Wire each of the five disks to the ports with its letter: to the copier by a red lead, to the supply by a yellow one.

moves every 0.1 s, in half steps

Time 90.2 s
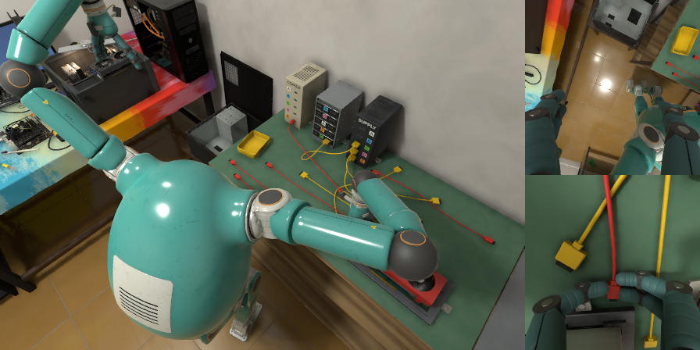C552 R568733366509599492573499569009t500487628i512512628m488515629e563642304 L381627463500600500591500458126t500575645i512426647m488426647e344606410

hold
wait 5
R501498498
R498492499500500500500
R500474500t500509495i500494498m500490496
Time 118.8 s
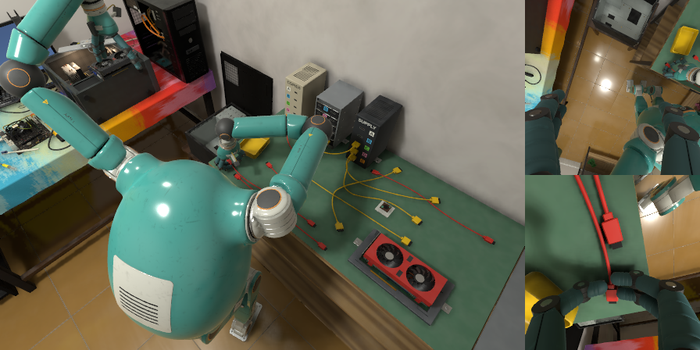C552 R457731439493599516415503448007t500485630i512506629m488512632e534667417 L381627463500600500591500458126t500575645i512426647m488426647e344606410

R496500494506470500500
R498502495504472500500
R497506497504478500500
R497510497504484502500t500503499
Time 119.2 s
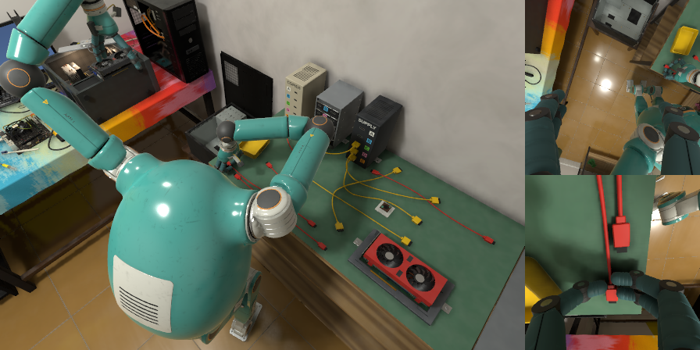C552 R456732438490598518427505432007t500485630i512506629m488512632e535667417 L381627463500600500591500458126t500575645i512426647m488426647e344606410

R499512497i500501501m500495498
R500510500t500502499i500502501m500496498
Rt500499499i500508502m500502498
Rt500495500i500513502m500507498
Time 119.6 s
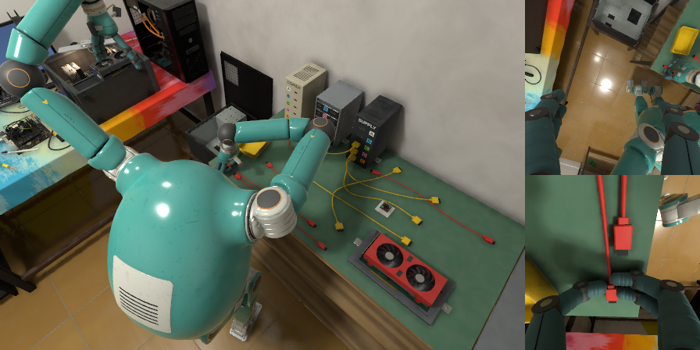C552 R456733437489598519430506429008t500484630i512506628m488512632e536668416 L381626463500600501591500458126t500575645i512426647m488426647e344606410

Rt500493500i500515502m500509498
Rt500493500i500515503
Rt500494500i500514504
Ri500513505
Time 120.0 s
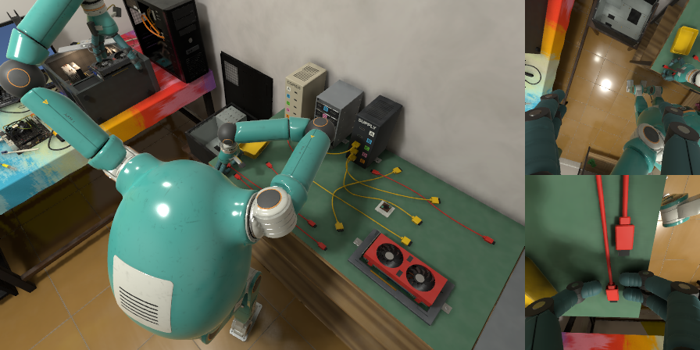C552 R456733438489598519430506429024t500477630i512516627m488521630e536668416 L381627463500600500591500458126t500575645i512426647m488426647e344606410

Rt500499500i500512505
R499500497t500502500i500512505
R497488497i500511506
R498478499
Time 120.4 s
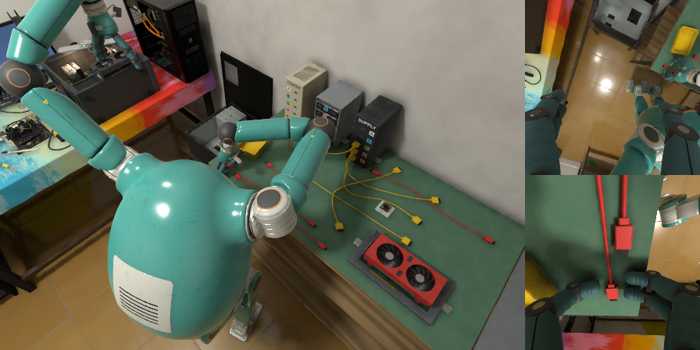C552 R456732437489598518430505429029t500477629i512526631m488521630e536667416 L381627463500600500591500458126t500575645i512426647m488426647e344606410

R500470500i500501502
R500474500i500494498
R500486500i500492497
Ri500494498
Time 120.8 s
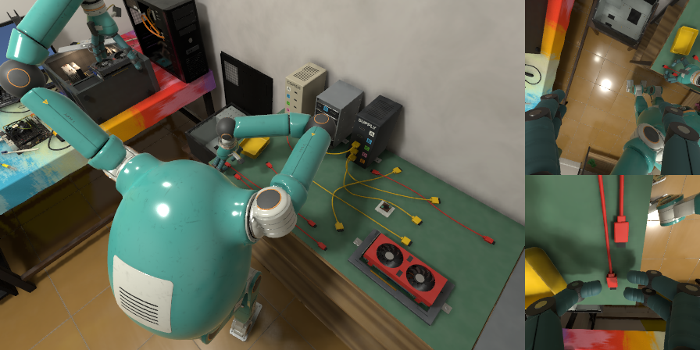C552 R456727437489598519429505429028t500478629i512524631m488521630e536664416 L381627463500600500591500458126t500575645i512426647m488426647e344606410

hold
hold
R498504506494496498500
R496510509488494497500
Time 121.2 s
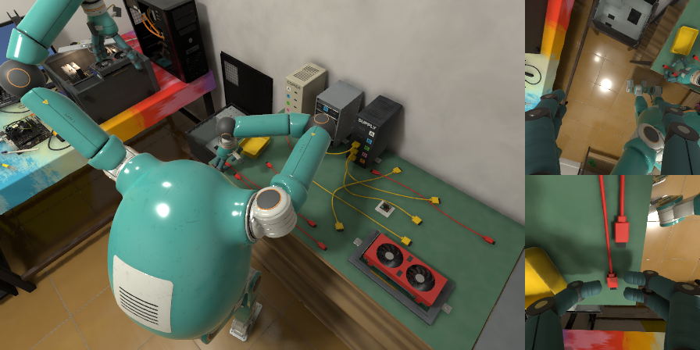C552 R456727438489598517430505429026t500478629i512521631m488521630e536664417 L381627463500600500591500458126t500575645i512426647m488426647e344606410

R494516510486492496500
R494520508488492497500
R498520506493496497500
R499520502
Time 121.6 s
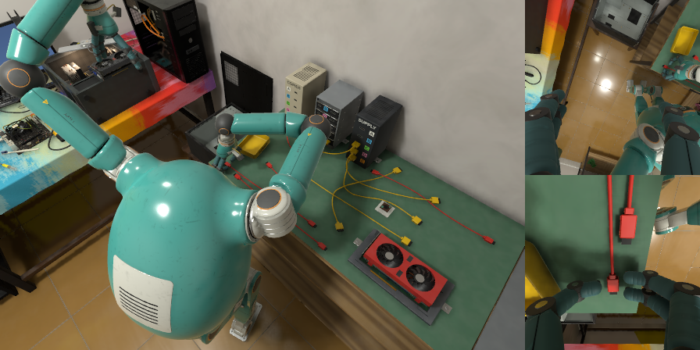C552 R455731439491599508434500425026t500478629i512521631m488521630e533667418 L381627463500600500591500458126t500575645i512426647m488426647e344606410

R500516500
R500514500
hold
hold
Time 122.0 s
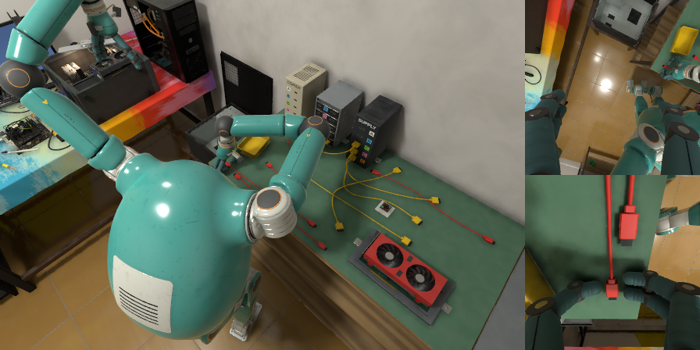C552 R454733439491599508434500425026t500478629i512521629m488521630e532668418 L381626463500600501591500458126t500575645i512426647m488426647e344606410

Rt500507500i500493502m500492500
Rt500501499i500500501m500499499
Rt500505497i500496499m500495498
Rt500509495i500493498m500492496
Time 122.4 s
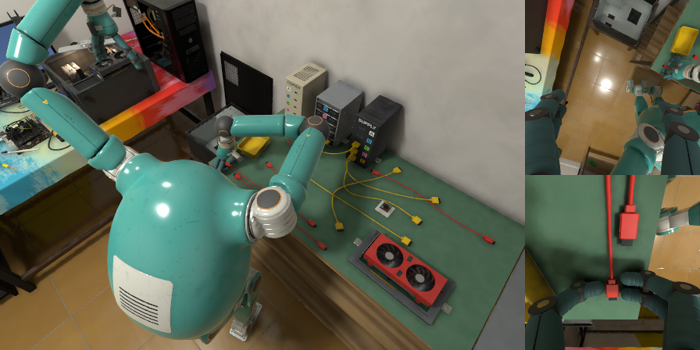C552 R454733439491599508434500425018t500482628i512517628m488517629e532668418 L381627463500600500591500458126t500575645i512426647m488426647e344606410

Rt500511494i500491497m500490496
R502504501t500508496i500492498
Rt500508497i500494499m500492497
Rm500491497
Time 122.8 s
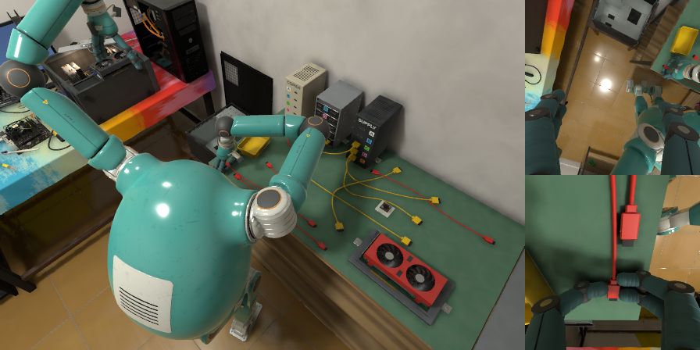C552 R455733439491599508434500425010t500486627i512513627m488514629e532668418 L381627463500600500591500458126t500575645i512426647m488426647e344606410

R500500500t500508496i500494499
Rt500509495i500493498m500490496
Rt500510495i500493498m500489496
hold
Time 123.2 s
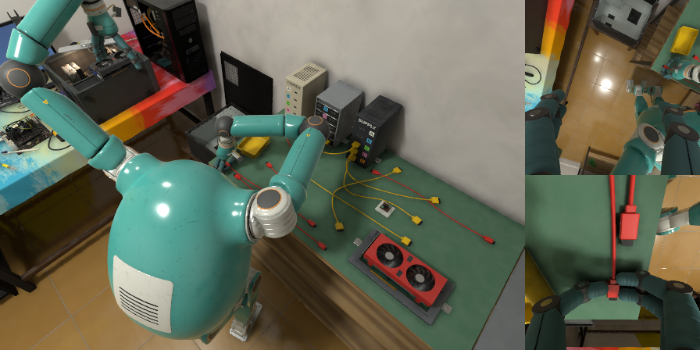C552 R455733439491599508434500425009t500486628i512512628m488514630e532668418 L381627463500600500591500458126t500575645i512426647m488426647e344606410

hold
R500500500
R500494500
R500480500t500509495i500494498m500490495
R501462503t500507496i500496498m500492496
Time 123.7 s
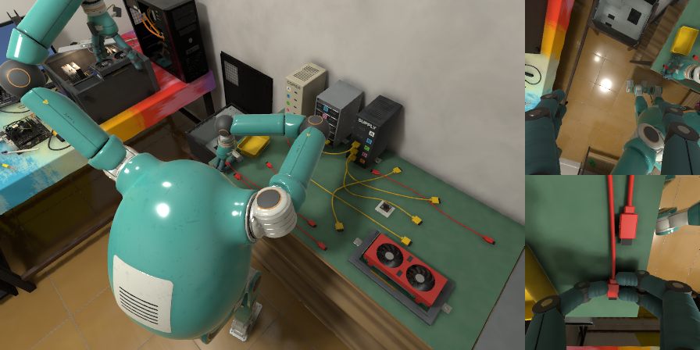C552 R454731439491599508434500425009t500486628i512512629m488514630e532667418 L381627463500600500591500458126t500575645i512426647m488426647e344606410

R500440511500504500500
R496422520500510500500i500496498
R493416532500518500500
R491416542500522500500
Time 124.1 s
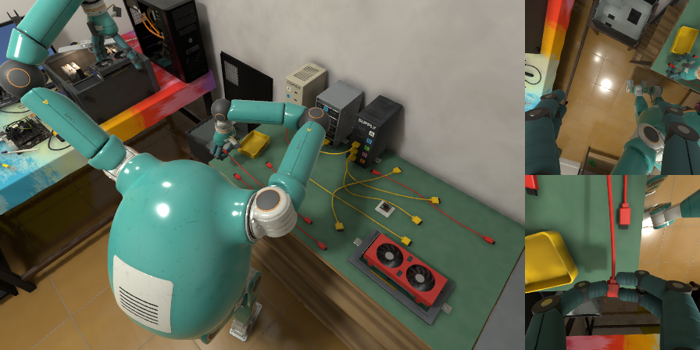C552 R454716444492599509428500431009t500486628i512512629m488514630e531658419 L381627463500600500591500458126t500575645i512426647m488426647e344606410

R491416546500524500500
R493416549500524500500e472446504
R493416549500524500500
R491418548500524500500
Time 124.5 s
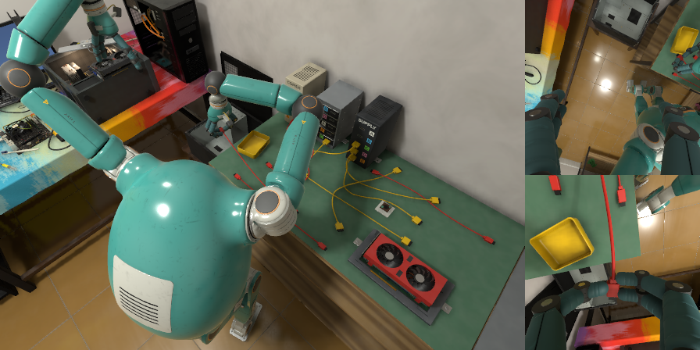C552 R452697454494599510416500445009t500486628i512512629m488514630e524647419 L381627463500600500591501458126t500575645i512426647m488426647e344606410

R491418548500526500500
R493418549502526501500
R493418547502524501500
R492422544500522500500
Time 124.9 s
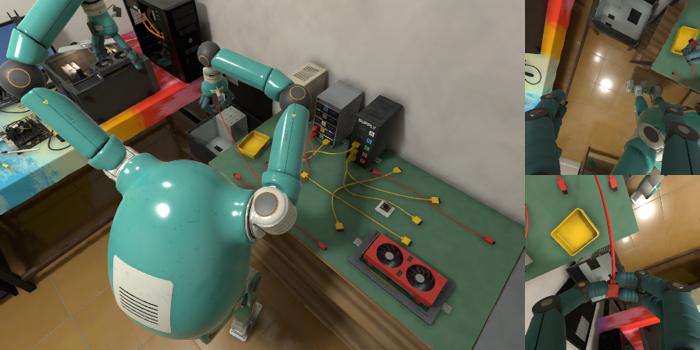C552 R451678465495599511407500462009t500486628i512512629m488514630e514638420 L381627463500600500591501458126t500575645i512426647m488426647e344606410

R492432540500520500500t500508496i500495498e448460494
R498448532502518501500t500507496i500496498e459464494
R519484521503520499500
R545522512503524499500
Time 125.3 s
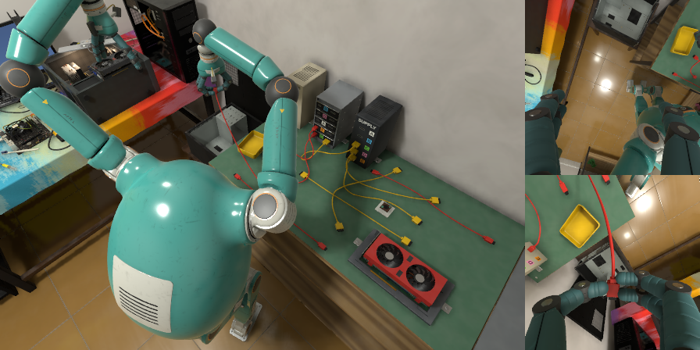C552 R450668472497599512403500474009t500486628i512512629m488514630e507632418 L380627463500600500591501458126t500575645i512426647m488426647e344606410

R563542511502528501500
R572548510500530500500
R572550509500532500500
R572550509501534498500
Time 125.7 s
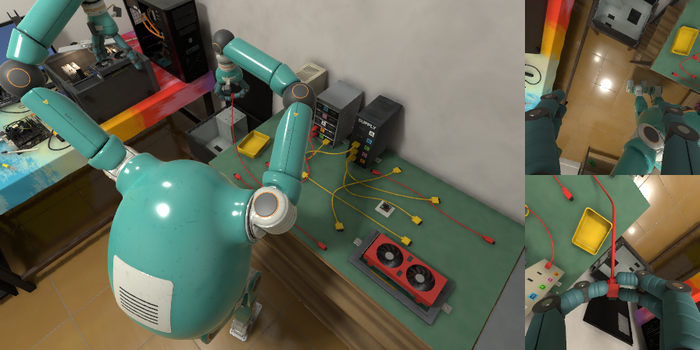C552 R466678474500599513400500499009t500486628i512512629m488514630e520637418 L381627463500600500591500458126t500575645i512426647m488426647e344606410

R573548511501534498500
R573548511503534499500e548520488
R574550509502534501500e547516485
R574550509500534500500
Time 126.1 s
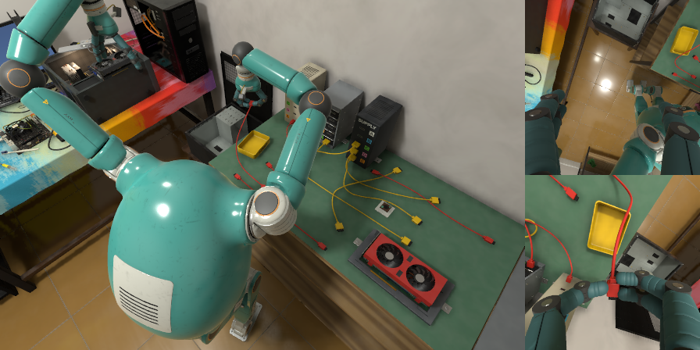C552 R482689477504599514403501526009t500486628i512512629m488514630e531642415 L381627463500600500591500458126t500575645i512426647m488426647e344606410

R573548511501532498500
R572550510501532498500
R573550511501534498500
R573550511500534500500
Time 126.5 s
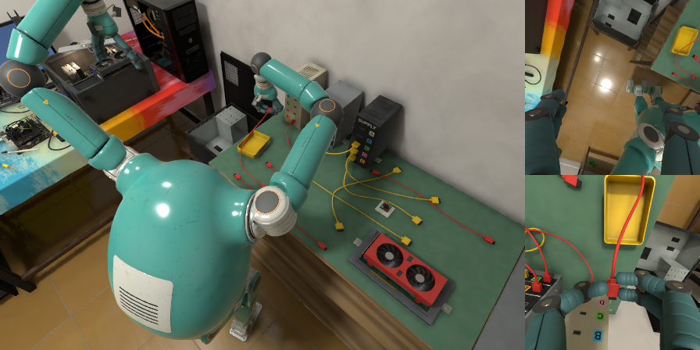C552 R499700479509599512413502549009t500486628i512512629m488514630e539648412 L381627463500600500591500458126t500575645i512426647m488426647e344606410

R571556512500530500500
R566562514501526498500
R552558520501518498500
R539550525501508498500e498522506
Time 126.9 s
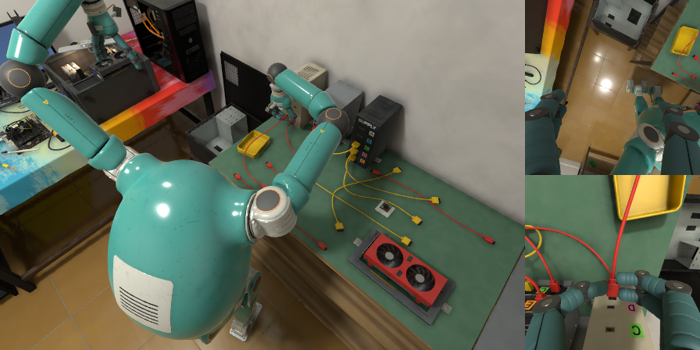C552 R513713482511599510424502565009t500486628i512512629m488514630e543655411 L381627463500600500591500458126t500575645i512426647m488426647e344606410

R530530528
R523510523
R511504511
R503500503
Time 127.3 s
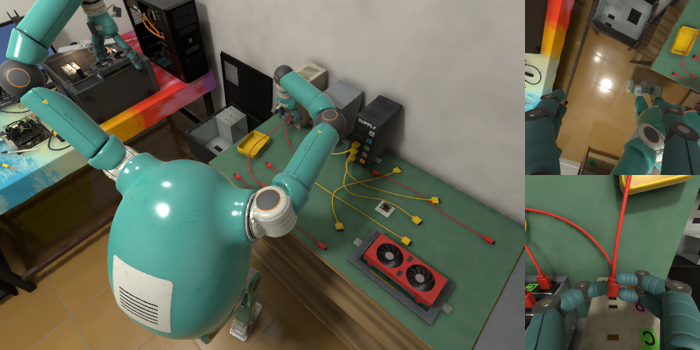C552 R518717487512599510425502566009t500486628i512512629m488514630e542657413 L381627463500600500591500458126t500575645i512426647m488426647e344606410

hold
hold
hold
R494500493
R488498488
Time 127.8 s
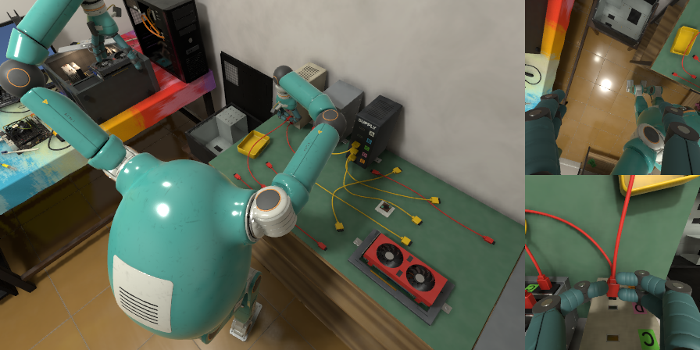C552 R517717486512599511425502566009t500486628i512512629m488514630e542657412 L381627463500600500591500458126t500575645i512426647m488426647e344606410

R493496495496498498500
R502494505494496498500
R509496510
R512498512498500499500
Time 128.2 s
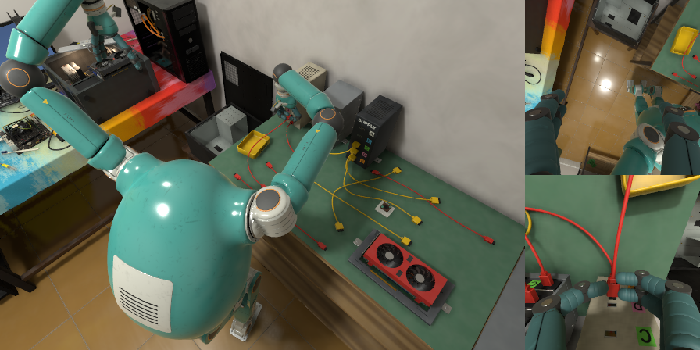C552 R518716487513599508424505565009t500486628i512512629m488514630e540657413 L381627463500600500591500458126t500575645i512426647m488426647e344606410

R512500512
R509500510
R508500508
R508498508
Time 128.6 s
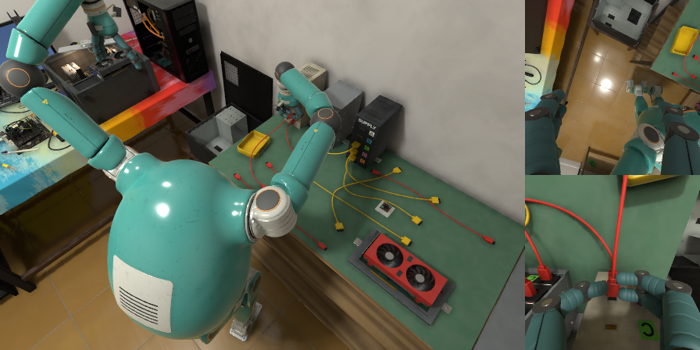C552 R520716489513599508424505565009t500486628i512512629m488514630e539657414 L381627463500600500591500458126t500575645i512426647m488426647e344606410

R508500508
R508500508t500508496i500494498
Rt500510495i500493497m500490496
Rt500511494m500489495
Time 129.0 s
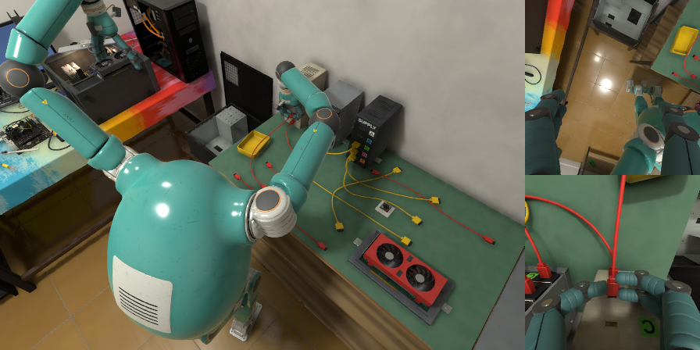C552 R521716490513599508424505565009t500486629i512512629m488513630e538658415 L381626463500600501591500458126t500575645i512426647m488426647e344606410

R505500504t500512493i500492496
hold
Rm500489494
R508500508
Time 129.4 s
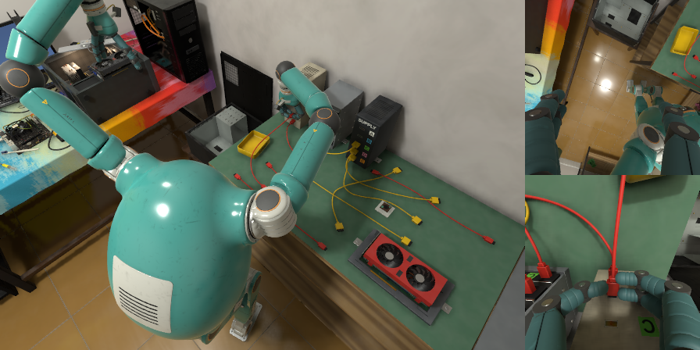C552 R521716490513599508424505565009t500486629i512511629m488513630e538657415 L381627463500600501591500458126t500575645i512426647m488426647e344606410

R512500512
R514502514
R515502515
R514502514
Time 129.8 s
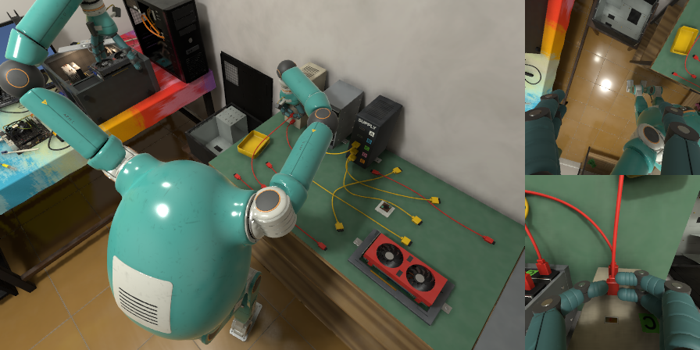C552 R522716491513599507424505564009t500486629i512511629m488513630e537658415 L380626462500600501591500458126t500575645i512426647m488426647e344606410

R517502516
R516502518
hold
R512502512
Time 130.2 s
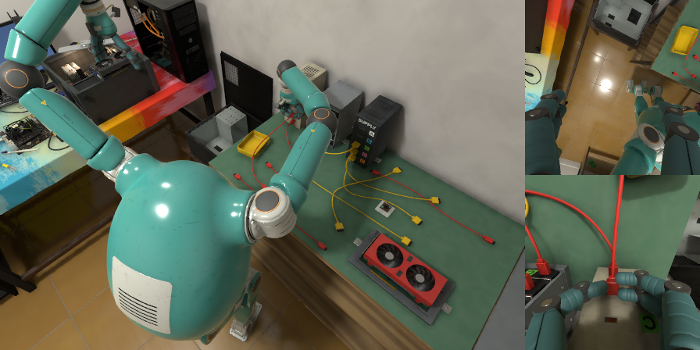C552 R522716491513599507423505564009t500486629i512511629m488513630e536658416 L380626462500600501591500458126t500575645i512426647m488426647e344606410

R508502508
R503502503
R498502499
R498502499
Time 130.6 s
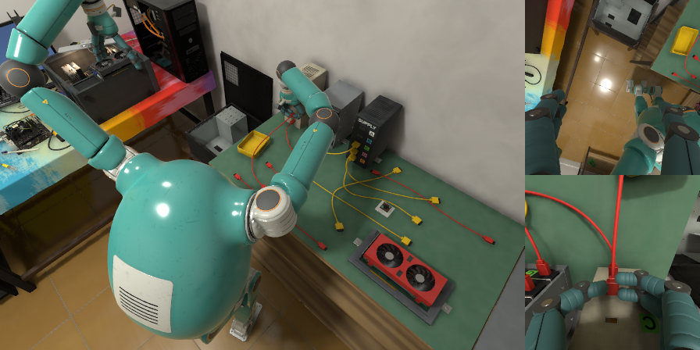C552 R522716490514599508424505565009t500486629i512511629m488513630e538658415 L381627463500600500591500458126t500575645i512426647m488426647e344606410

R498502499
Rt500511494m500490496
Rt500510495i500494497m500491496
Rt500508496i500495498m500492497
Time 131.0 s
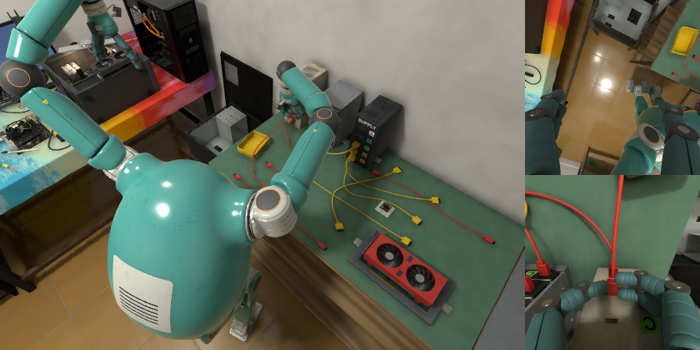C552 R521716490513599508424505565009t500486629i512511629m488513631e538658415 L381627463500600500591500458126t500575645i512426647m488426647e344606410

hold
Rt500504498i500498499m500496498
Rt500499500i500500499m500501500
Rt500498500i500502500m500502500
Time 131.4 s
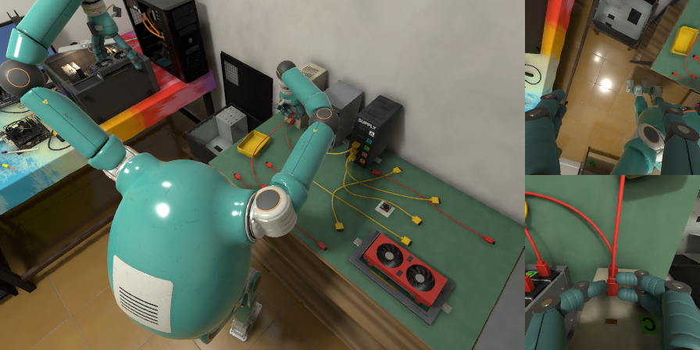C552 R521716490513599508424505565010t500486629i512512630m488513631e538658415 L381627463500600500591500458126t500575645i512426647m488426647e344606410

Rt500497500i500503500m500503500
Rt500496500i500504500m500504500
Rt500493500i500507500m500506500
Rt500495500
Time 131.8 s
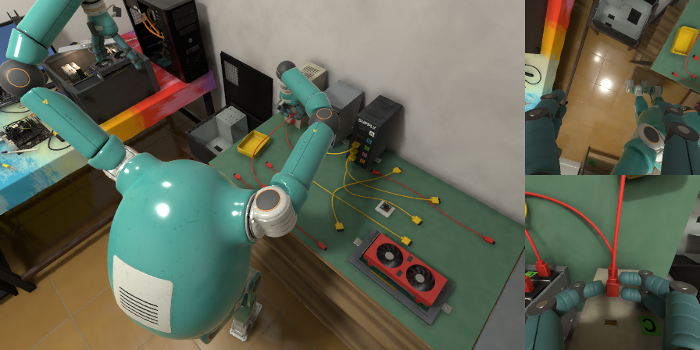C552 R521716490513599508424505565021t500479629i512517630m488519631e538658415 L381627463500600500591500458126t500575645i512426647m488426647e344606410

Ri500505501
hold
R500498500
R494488493
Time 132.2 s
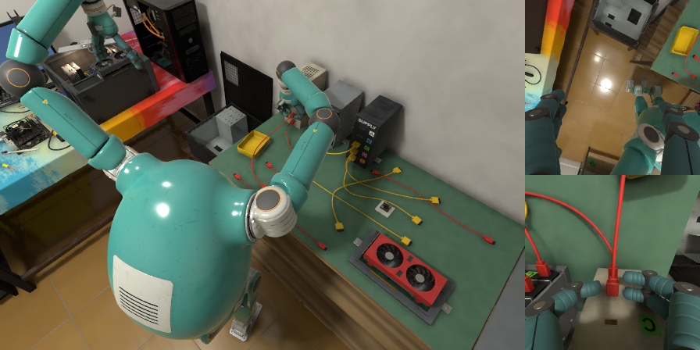C552 R521716490513599508424505565026t500478629i512521631m488521631e538658415 L381627463500600500591500458126t500575645i512426647m488426647e344606410

R484472482
R472460464500490500500e524470478
R467454445500474500500e537464470
R463468428499458502500e550474458
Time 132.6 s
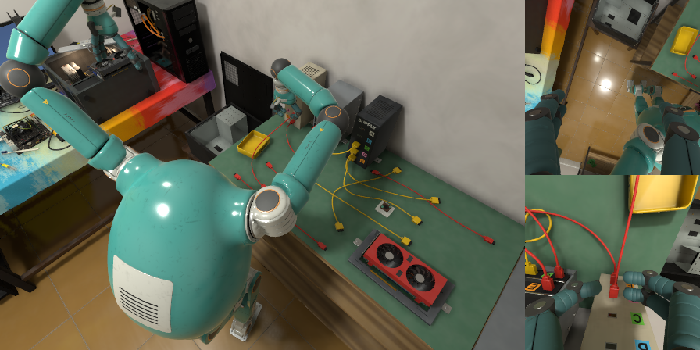C552 R515707481512599510416505554026t500478629i512521631m488521631e543652411 L381626463500600500591500458126t500575645i512426647m488426647e344606410

R462488419500442504500e557490452
R463510413498434504500e554502453
R464518411498434504500
R465528414497434503500
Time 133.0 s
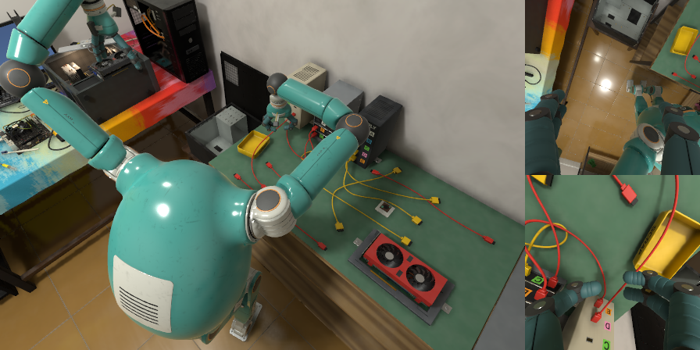C552 R506709461503599514400502508026t500478629i512521631m488521631e555651400 L381627463500600500591500458126t500575645i512426647m488426647e344606410

R464536415497434501500
R464540415497434501500
R466542416497436503500e525514471
R470540427497442503500
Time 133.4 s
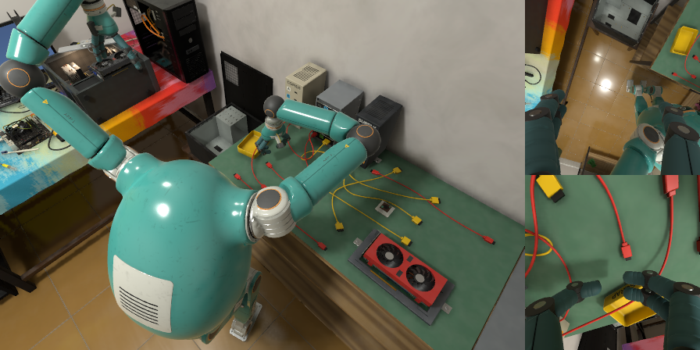C552 R498718443496599512409501459026t500478629i512521631m488521631e561655393 L381626463500600500591500458126t500575645i512426647m488426647e344606410

R474538437497452501500
R482536460497468501500
R492532484
R497522497
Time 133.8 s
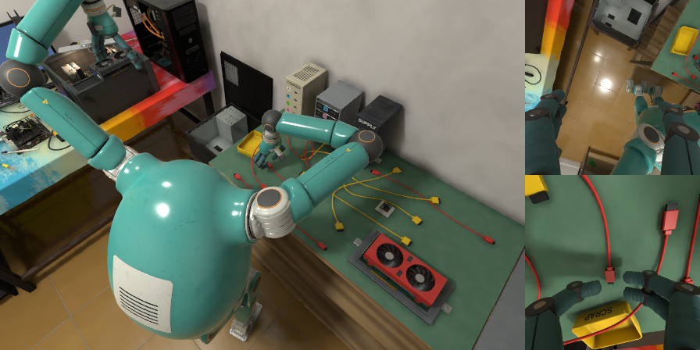C552 R495725435493599510418500442026t500478629i512521631m488521631e563660392 L381627463500600500591500458126t500575645i512426647m488426647e344606410

R500508500500500500500
R502502501
hold
hold
R501510503
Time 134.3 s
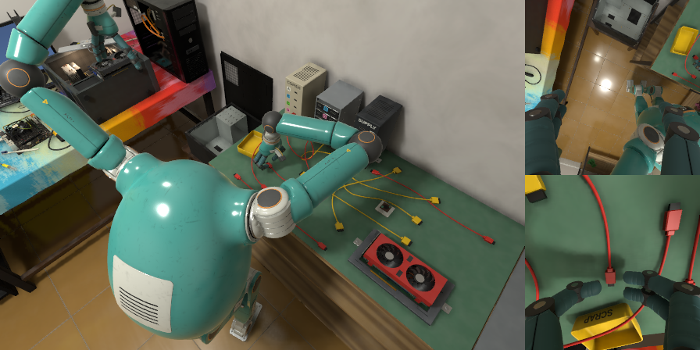C552 R495726436493599510419500442026t500478629i512521631m488521631e563660392 L381627463500600500591500458126t500575645i512426647m488426647e344606410

R505524504
R505530504
R502528501
R500522500
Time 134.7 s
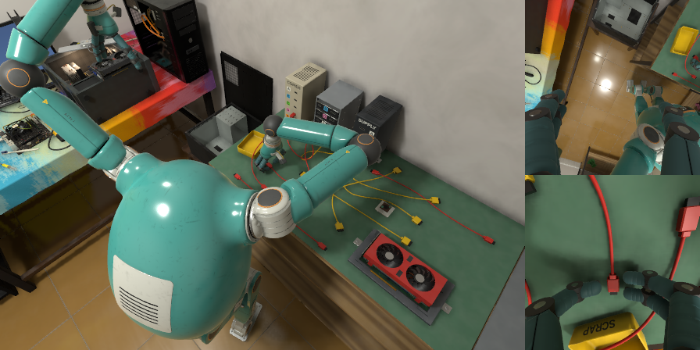C552 R496732436493599510418500442026t500478629i512521631m488521631e564664392 L381627463500600500591500458126t500575645i512426647m488426647e344606410

R500516500
R500510500
R502508501
Rt500502501i500500502m500498500
Rt500506501i500492502m500490500
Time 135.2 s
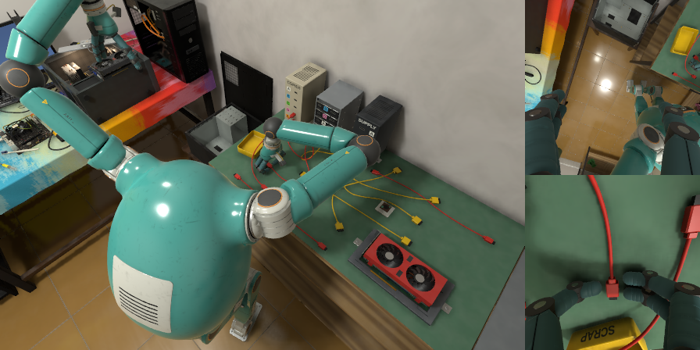C552 R496733436493599510418500442025t500478629i512520629m488521631e563665392 L381627463500600500591500458126t500575645i512426647m488426647e344605410

Ri500490502m500495500
Rm500495500
Rt500502500i500497501m500495499
Rt500502500i500498501
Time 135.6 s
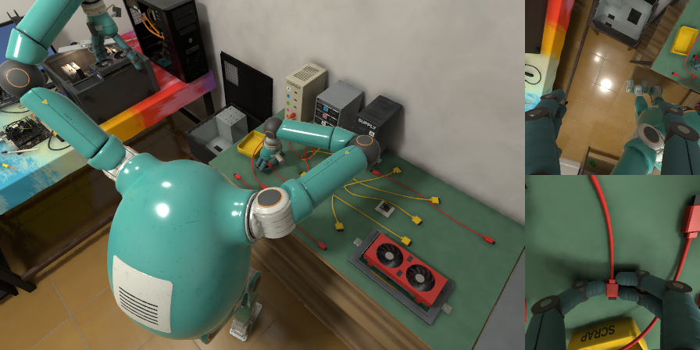C552 R496733436493599510418500442012t500484629i512512629m488514631e563665392 L381627463500600500591500458126t500575645i512426647m488426647e344606410

Rt500500498i500499500m500498498
Rt500505496i500495498m500495497
Rt500509494i500492497m500492495
Rt500510495
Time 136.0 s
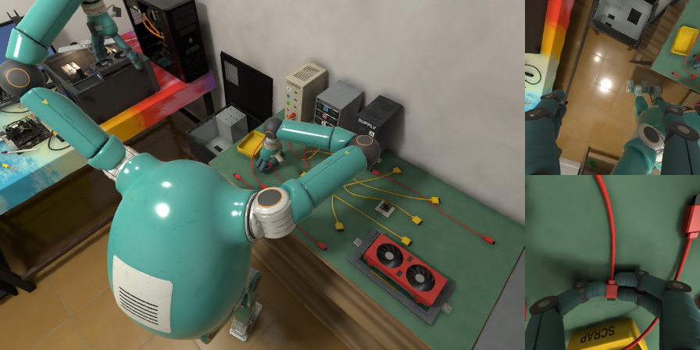C552 R496733436493599510418500442010t500484628i512511628m488512630e563665392 L381627463500600500591500458126t500575645i512426647m488426647e344606410

Rt500511495i500492498m500491496
Rm500490496
Ri500491498
Rm500489495
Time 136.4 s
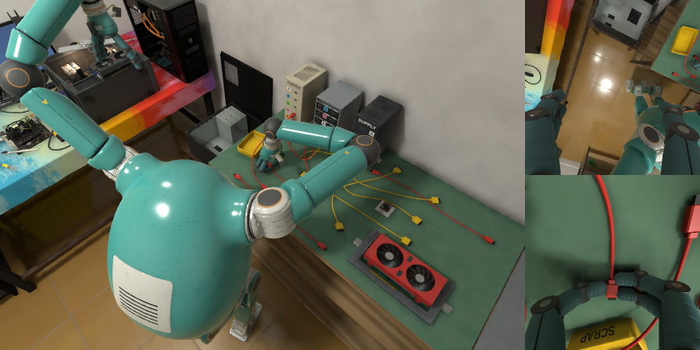C552 R496733436493599510418500442009t500485628i512510628m488512630e563665392 L381627463500600500591500458126t500575645i512426647m488426647e344606410

hold
R502502501
R502496501
R499484502500500500500
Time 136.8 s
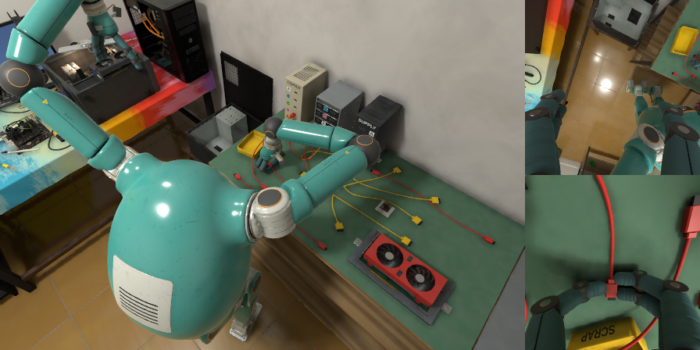C552 R496733436493599510418500442009t500485629i512510629m488512631e563665392 L381627463500600500591500458126t500575645i512426647m488426647e344606410

R499468502t500510494i500493496m500491495
R504450512500512500500t500508496i500495497m500493496
R513436531500530500500
R521436554502546501500e490464509
